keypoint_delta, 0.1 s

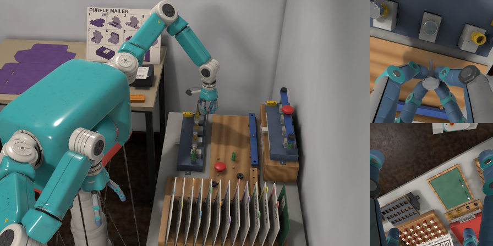R -237 986 890, 0 100 0, 98 0 20, 126, tips 0 -73 123, 72 0 123, 0 72 123, -72 0 123. L 113 1245 1662, 0 100 0, -83 0 56, 14, tips 0 13 122, 14 0 122, 0 -14 123, -13 0 123. Base. Camera 1388, 1 62 78, 100 -1 0

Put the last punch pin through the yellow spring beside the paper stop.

R500500500 L476495541511499492488499507t500489494i482500490m500518490r519500489
